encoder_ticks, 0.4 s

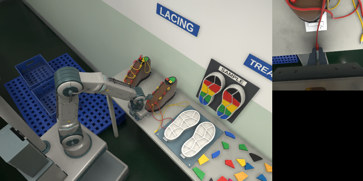R joints 32 8 -2 126 0 46 -21, 368 -206 19, 0 0 -100, -22 -98 0, 7. Torso joints 357. Camera -97 -545 1034, 49 36 -79, 59 -80 0
2413,2140,2028,3479,2049,2570,1805,7,357

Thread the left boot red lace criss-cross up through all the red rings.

2409,2151,2030,3471,2048,2569,1811,22,357
